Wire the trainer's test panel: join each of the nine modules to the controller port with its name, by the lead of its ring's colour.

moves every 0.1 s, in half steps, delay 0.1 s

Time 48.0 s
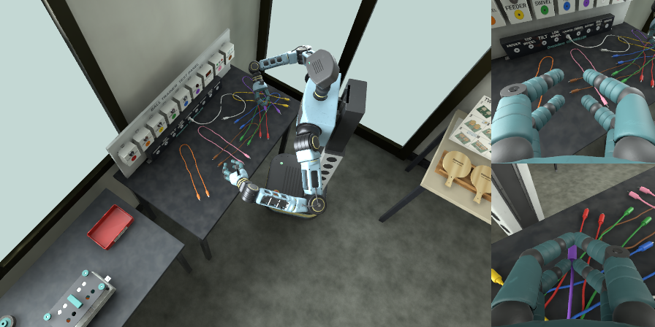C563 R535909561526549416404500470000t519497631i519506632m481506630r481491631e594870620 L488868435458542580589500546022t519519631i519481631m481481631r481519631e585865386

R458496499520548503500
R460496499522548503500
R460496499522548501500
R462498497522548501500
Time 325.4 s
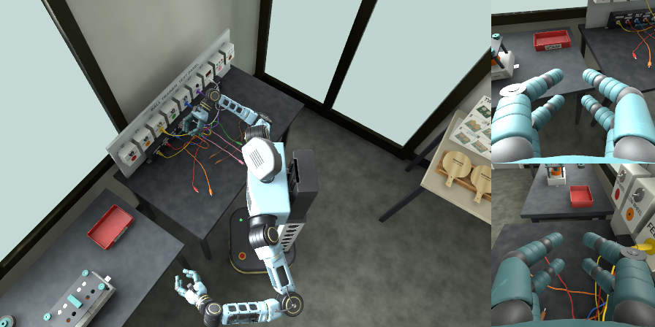C563 R433868482446542427420500559022t519481631i519519631m481519631r481481631e529882506 L444868304438542566573500568021t519519631i519481631m481481631r481519631e549861282

B499501516
hold
hold
hold
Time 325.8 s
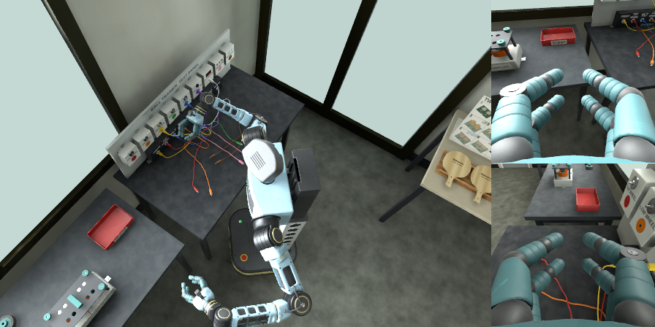C563 R430868477449542425417500556022t519481631i519519631m481519631r481481631e523882504 L448868300435542563570500572021t519519631i519481631m481481631r481519631e557861282

hold
R505516482500494500500
R507534462498486502500
R510556441496474502500
R513568427496462502500
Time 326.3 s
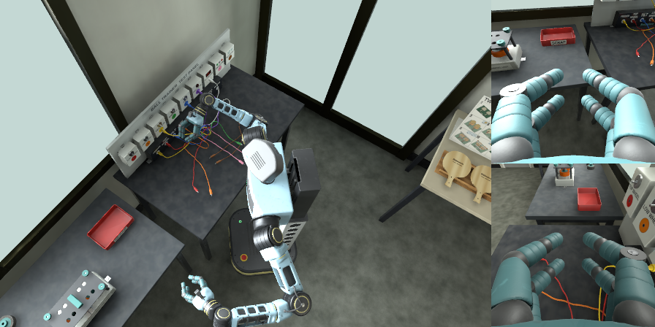C563 R430870476451542424416500554022t519481631i519519631m481519631r481481631e523883504 L448868300435542563570500572021t519519631i519481631m481481631r481519631e557861282

R513574421496456502500
R513572421494450502500
R513570425494450502500
R513568427494448502500
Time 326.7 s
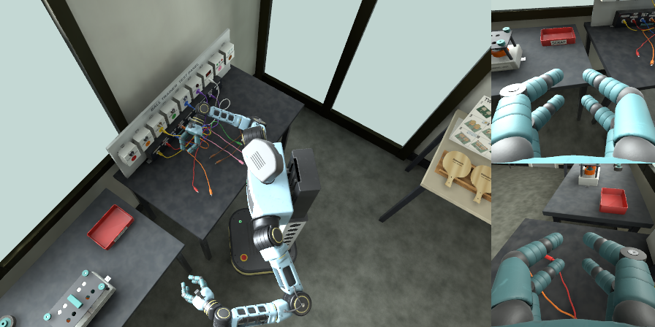C563 R432881464468539414406500535022t519481631i519519631m481519631r481481631e521885501 L448868300435542563570500572021t519519631i519481631m481481631r481519631e557861282

R513568429494448502500
R513568429494448502500
R511570431494450502500
R511572429494450502500
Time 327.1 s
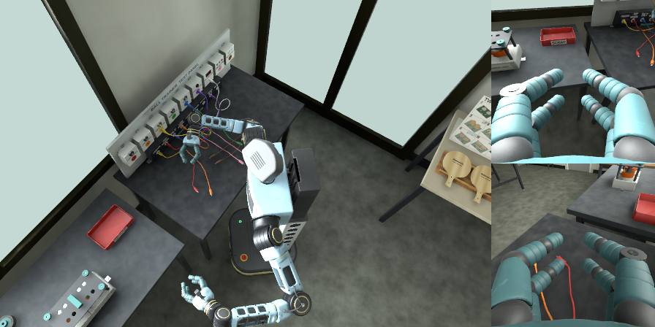C563 R434892452493536407400500508022t519481631i519519631m481519631r481481631e513887500 L448868300435542563570500572021t519519631i519481631m481481631r481519631e557861282

R509582428494450500500
R509590428494452500500
R506592440496460500500
R505584456498470500500
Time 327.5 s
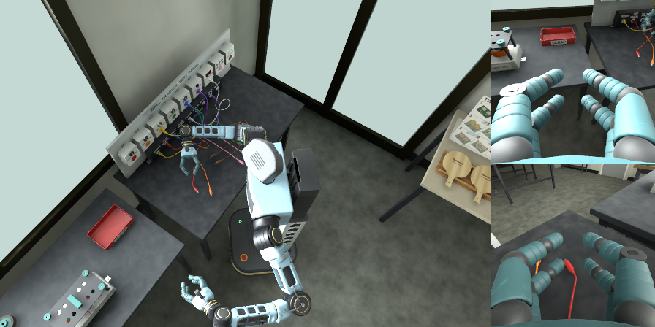C563 R436904441518532407402500481022t519481631i519519631m481519631r481481631e503889495 L448868300435542563570500572021t519519631i519481631m481481631r481519631e557861282

R504558474
R503532488
hold
hold
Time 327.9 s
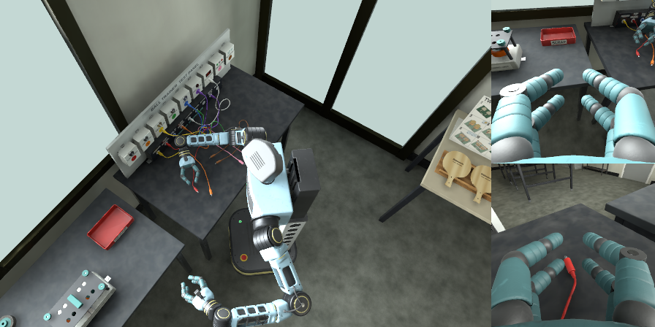C563 R437914435530531410405500469022t519481631i519519631m481519631r481481631e496890490 L448868300435542563570500572021t519519631i519481631m481481631r481519631e557861282

hold
R502500500500500500500
R502502500500498500500i500499500m500499500
R502512498500488500500t500506498i500490497m500490497r500509497
R500522494500478500500t500502500i500498500m500498500r500503500e457490487
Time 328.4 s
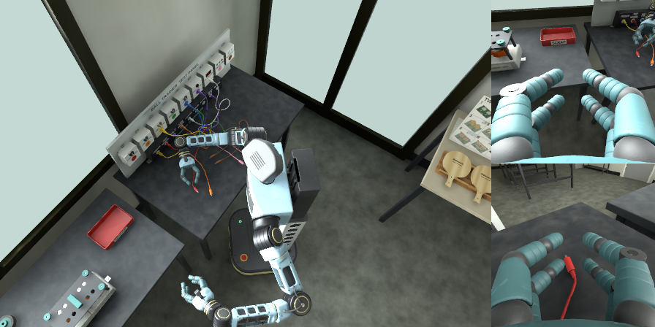C563 R437915435531531410405500468021t519481631i519519631m481519631r481481631e496890490 L448868300435542563570500572021t519519631i519481631m481481631r481519631e557861282

R501530492500468500500t500508498i500488496m500488496r500512496e439482486
R501534492500464500500t500498501i500501501m500501501r500498501e431474485
R500534496500468500500t500498501i500503501m500503501e437476484
R500534498502476500500t500497501e449480485
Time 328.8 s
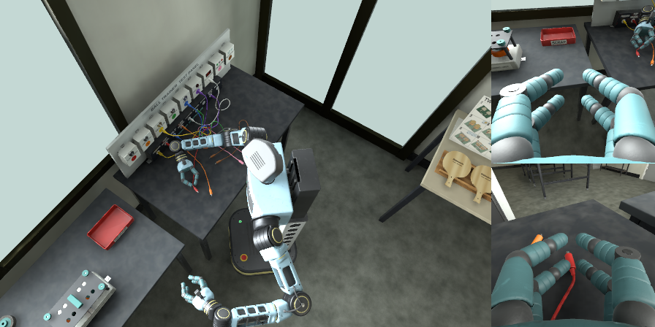C563 R437920434545530416412500453010t519485630i519512630m481512630r481488629e489888488 L448868300435542563570500572021t519519631i519481631m481481631r481519631e557861282

R502532500e467486490
R502528502e478490495
R502518502
hold
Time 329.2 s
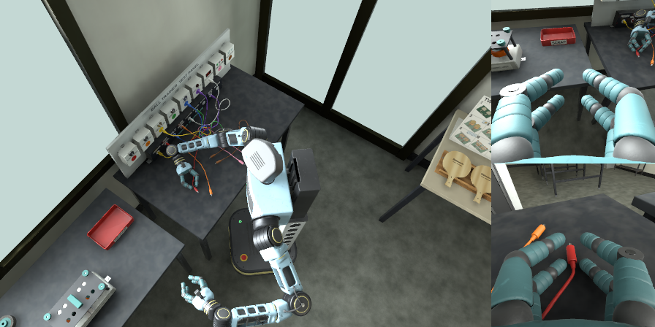C563 R437925434551531420416500446016t519483631i519516631m481516631r481484631e482886486 L448868300435542563570500572021t519519631i519481631m481481631r481519631e557861282

hold
R502502502500500500500
hold
Rm500501500
Rt500504500i500496500m500496500r500504500
hold
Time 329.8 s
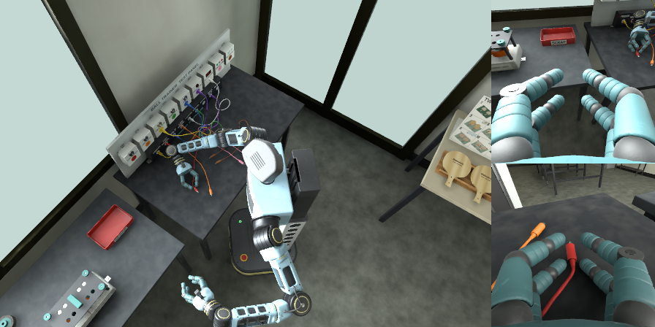C563 R437925434551531420416500446016t519483631i519516631m481516631r481484631e481885486 L448868300435542563570500572021t519519631i519481631m481481631r481519631e557861282

Rt500504500i500496500
Rt500504500i500496500m500495500r500505500
Rt500504500i500496500m500494500
Rt500504500i500496500r500505500
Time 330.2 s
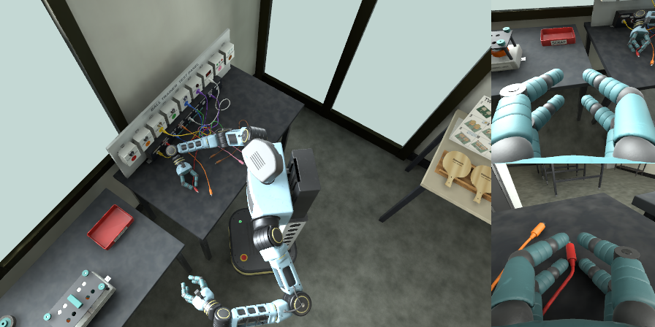C563 R437925434551531420416500446007t519488631i519512631m481515631r481486631e481885486 L448868300435542563570500572021t519519631i519481631m481481631r481519631e557861282

R504504500t500504500i500496500m500493499r500505500
Rt500504500i500496500m500492499r500505500
Rt500504500i500496500m500492499r500505500
Rt500501500i500498500m500496499r500501500
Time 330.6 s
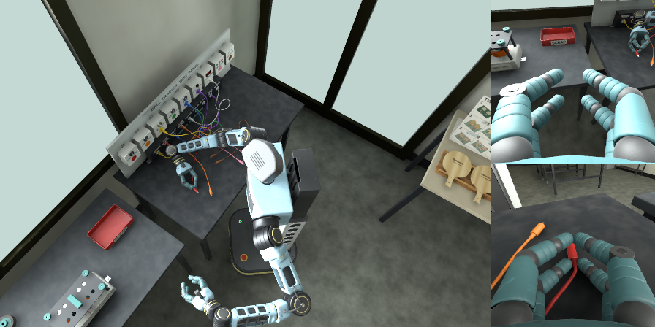C563 R437925434551531420416499446000t519493631i519508631m481512632r481491631e481885486 L448868300435542563570500572021t519519631i519481631m481481631r481519631e557861282

Rt500505498i500491496m500488495r500509496
Rt500514493i500479488m500475487r500522488
Rt500521487i500469479m500465477r500532479
Rt500522486i500468477m500463475r500533477
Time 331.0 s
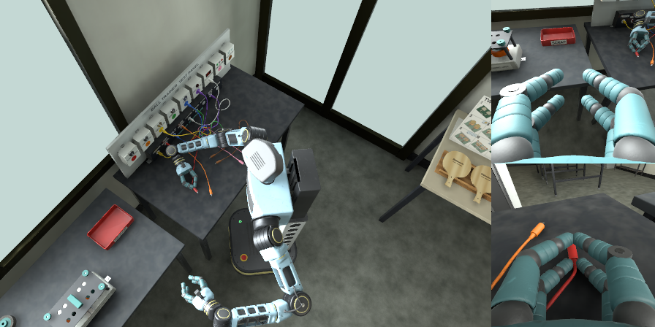C563 R437925434551531420416499446000t519495631i519506631m481511632r481493631e481885486 L448868300435542563570500572021t519519631i519481631m481481631r481519631e557861282

Rt500521487m500464476
hold
hold
R510484499502506500500
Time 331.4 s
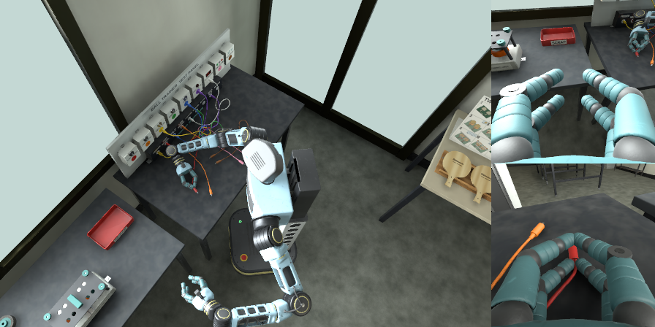C563 R437925434551531420416499446000t519496630i519506631m481510632r481494631e481885486 L448868300435542563570500572021t519519631i519481631m481481631r481519631e557861282

R514466495504512500500
R517448491506524502500
R515440491508536505500
R509440493512544505500
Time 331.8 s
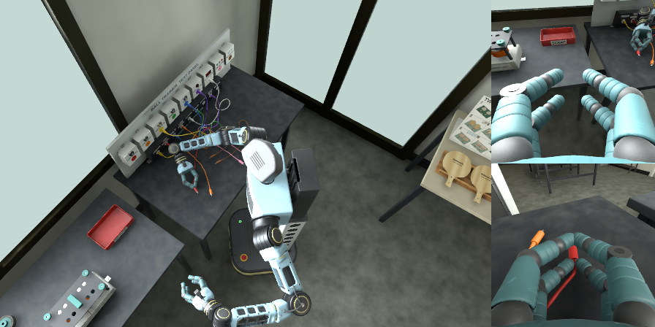C563 R438921433545533417412500452000t519496630i519506631m481510632r481494631e486886489 L448868300435542563570500571021t519519631i519481631m481481631r481519631e557861282

R502442494514548505500
R496446496518548505500
R494450496520548505500
R490456495522548503500
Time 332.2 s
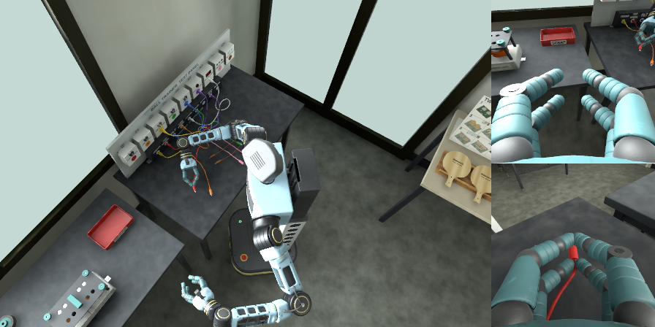C563 R438912431522542412403500476000t519496630i519506631m481510632r481494631e498885499 L448868300435542563570500571021t519519631i519481631m481481631r481519631e557861282

R488458495522546503500
R486462497522546501500
R486464497522546499500
R484466499522548499500
